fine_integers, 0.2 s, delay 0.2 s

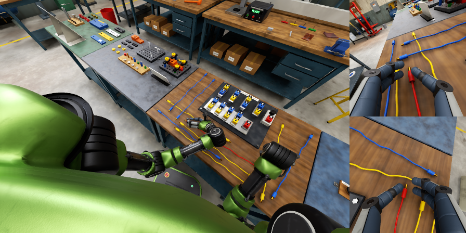R 351 -398 87, -16 -54 -83, -97 -7 24, 18, tips 0 -18 145, 12 17 147, -12 17 147. L 477 69 45, 24 86 -44, 82 -42 -38, 14, tips 0 16 144, 12 -16 146, -12 -16 146. Base. Head 22 59. Camera 95 24 719, 47 19 -86, 37 -93 0
35127,-39836,8703,19431,-16942,3225,1751,0,-1794,14513,1151,1668,14655,-1151,1667,14655,47743,6948,4488,-19472,-8946,-8655,1414,0,1565,14450,1152,-1559,14606,-1151,-1558,14606,0,0,0,3817,10348

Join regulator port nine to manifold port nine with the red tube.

35133,-39836,8686,19434,-16945,3224,1784,0,-1819,14520,1152,1700,14665,-1151,1700,14665,47755,6776,2239,-19472,-8943,-8650,1617,0,1714,14538,1152,-1618,14699,-1151,-1617,14699,-5,-2,1,3816,10348
